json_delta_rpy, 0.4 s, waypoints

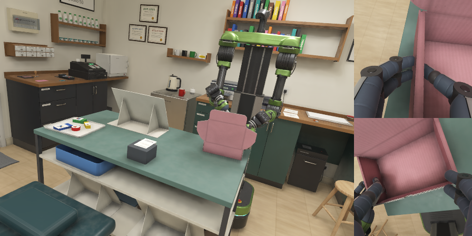R 564 -66 1026, 31 20 -93, -18 -95 -26, 92, tips 0 -55 146, 12 54 147, -12 54 147. L 582 106 920, 63 6 -78, 9 -100 0, 4, tips 0 16 143, 12 -5 145, -12 -5 145. Base. Camera 1919 191 1439, -88 -37 -29, -41 90 12

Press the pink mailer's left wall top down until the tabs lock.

{"right": {"position": {"x": 33.6, "y": 80.4, "z": -47.6}, "rotation": {"roll": 4.4, "pitch": 2.4, "yaw": -10.8}, "index": {"index_x": 0.0, "index_y": 0.1, "index_z": 0.0}, "middle": {"middle_x": 0.0, "middle_y": 0.1, "middle_z": 0.0}}, "left": {"position": {"x": 5.1, "y": -2.9, "z": -14.4}, "rotation": {"roll": 0.5, "pitch": -7.2, "yaw": 1.0}, "grip": 0.00, "thumb": {"thumb_x": 0.0, "thumb_y": -20.9, "thumb_z": -10.0}, "index": {"index_x": 0.0, "index_y": 15.3, "index_z": -7.8}, "middle": {"middle_x": 0.0, "middle_y": 15.0, "middle_z": -7.2}}, "base": {"forward": 0.1, "left": 0.0, "turn_left": 0.0}}
